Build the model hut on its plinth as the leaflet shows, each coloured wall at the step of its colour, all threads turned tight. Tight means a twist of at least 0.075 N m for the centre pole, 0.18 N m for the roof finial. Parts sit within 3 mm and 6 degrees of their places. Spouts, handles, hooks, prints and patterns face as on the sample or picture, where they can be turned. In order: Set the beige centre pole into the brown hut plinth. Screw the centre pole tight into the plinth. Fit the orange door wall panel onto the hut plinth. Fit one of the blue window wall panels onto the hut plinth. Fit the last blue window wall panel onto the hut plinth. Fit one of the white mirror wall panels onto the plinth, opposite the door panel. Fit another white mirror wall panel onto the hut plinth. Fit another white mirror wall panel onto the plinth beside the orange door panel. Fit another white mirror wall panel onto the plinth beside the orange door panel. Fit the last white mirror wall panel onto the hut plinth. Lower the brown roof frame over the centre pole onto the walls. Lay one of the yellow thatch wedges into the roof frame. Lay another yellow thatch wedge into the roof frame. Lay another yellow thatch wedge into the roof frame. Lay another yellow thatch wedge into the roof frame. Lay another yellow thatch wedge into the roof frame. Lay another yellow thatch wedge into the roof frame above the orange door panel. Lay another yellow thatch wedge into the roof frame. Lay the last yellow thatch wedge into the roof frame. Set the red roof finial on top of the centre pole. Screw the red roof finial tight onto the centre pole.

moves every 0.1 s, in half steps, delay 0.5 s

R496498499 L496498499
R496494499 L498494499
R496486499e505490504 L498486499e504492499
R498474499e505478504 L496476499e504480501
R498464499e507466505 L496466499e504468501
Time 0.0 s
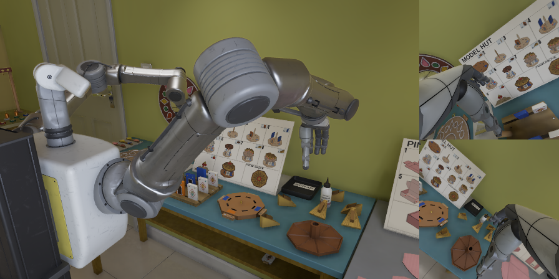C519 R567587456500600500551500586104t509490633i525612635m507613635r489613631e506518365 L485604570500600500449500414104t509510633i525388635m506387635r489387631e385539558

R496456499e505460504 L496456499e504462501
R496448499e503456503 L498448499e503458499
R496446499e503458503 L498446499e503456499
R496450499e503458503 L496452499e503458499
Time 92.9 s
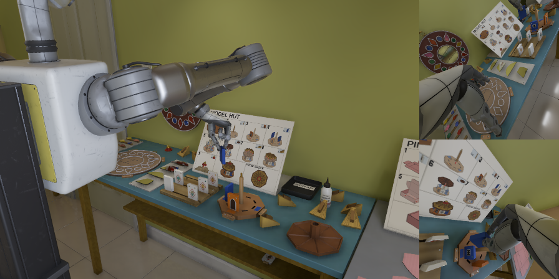C519 R511608536506594468598500519000t517540633i518560635m507549568r489547560e528524481 L374606585500600500409500459104t509510633i525388635m506387635r489387631e289504537

R556586439496544499500t504535482e521556482
R542602455498532499500t504535482e512564496
R526602469500522500500t504535482
R513594481500512500500t504535482
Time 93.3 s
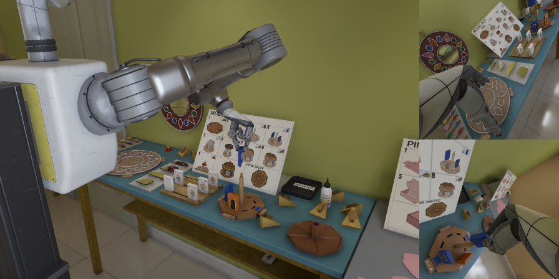C519 R528603518489594469595501470000t517540633i518560635m507549568r489547560e536512469 L373606585500600500409500459104t509510633i525388635m506387635r489387631e289504537

R506576489t504535482
R502556494t504535482
R501534498t504535482
Rt504535482
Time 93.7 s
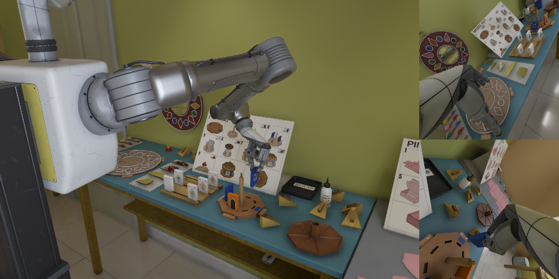C519 R538621507480594472582500443000t517540633i518560635m507549568r489547560e541520464 L374606585500600500409500459104t509510633i525388635m506387635r489387631e289504537

R501500498t504535482
Rt504535482
Rt504535482
R498498499501500498500t504535482
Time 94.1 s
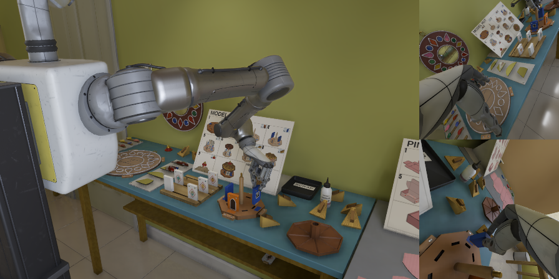C519 R540636505479594472580500440000t517540633i518560635m507549568r489547560e540532466 L373606585500600500409500459104t509510633i525388635m506387635r489387631e289504537

R492498499503500497500t504535482
R489496500504500495500t504535482
R489496500503500497500t504535482
R494500500503498499500t504535482
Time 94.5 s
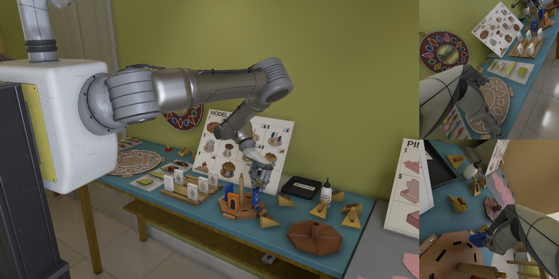C519 R539638505479594472580500440000t517540633i518560635m507549568r489547560e540534466 L373606585500600500409500459104t509510633i525388635m506387635r489387631e289504537

R496504499t504535482
R499506497500500500500t505535482
R501506498t505535482
R501506498t505535482
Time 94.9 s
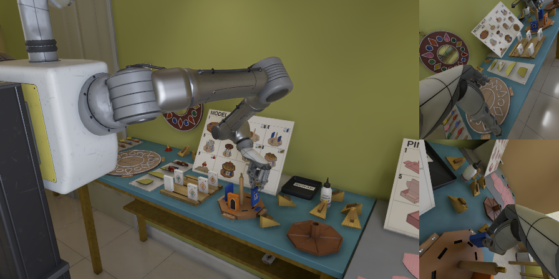C519 R538637506482595474580499440000t517540633i518560635m507549568r489547560e540533466 L373606585500600500409500459104t509510633i525388635m506387635r489387631e289504537

R501508498t505535482
R499508496t505535482
R499506496t505535482
Rt504535482
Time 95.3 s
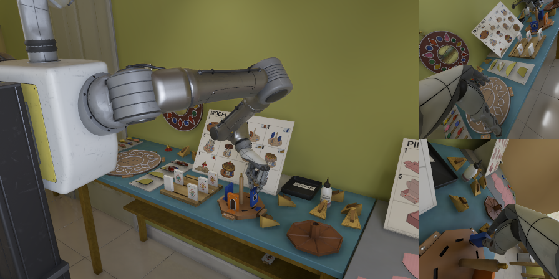C519 R537638506482595474580499441000t517540633i518560635m507549568r489547560e540534467 L373606585500600500409500459104t509510633i525388635m506387635r489387631e289504537

R501504498t504535482
Rt504535482
Rt504535482
R499504496t504535482
